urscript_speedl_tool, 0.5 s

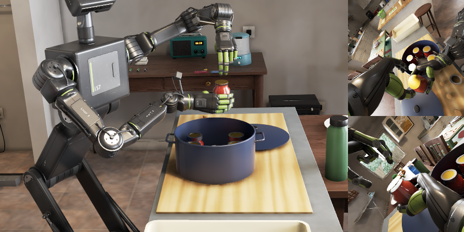R 162 610 1979, 69 9 72, 72 0 -70, 52, tips 15 12 124, 20 79 125, 4 79 125, -13 81 121, -28 83 109. L 154 504 1967, -3 100 4, -7 -4 100, 62, tips 15 -8 125, 24 -85 125, 6 -85 126, -10 -40 66, -21 -39 59. Base. Camera 1634, -2 33 94, 100 5 0

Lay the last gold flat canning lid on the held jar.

speedl(in_tool([0.031, -0.014, -0.063, 0.00, 0.00, 0.00]), a=5) # right
rq_move(155) # right
set_thumb([0.000, 0.000, 0.000]) # right
set_index([0.000, 0.000, 0.000]) # right
set_middle([0.000, 0.000, 0.000]) # right
set_ring([0.000, 0.000, 0.000]) # right
set_little([0.000, 0.000, 0.000]) # right
speedl(in_tool([-0.001, 0.000, 0.000, 0.00, 0.00, 0.00]), a=5) # left
rq_move(89) # left
set_thumb([0.000, 0.000, 0.000]) # left
set_index([0.000, 0.000, 0.000]) # left
set_middle([0.000, 0.000, 0.000]) # left
set_ring([0.000, 0.000, 0.000]) # left
set_little([0.000, 0.000, 0.000]) # left
set_base([0.000, 0.000, 0.000])
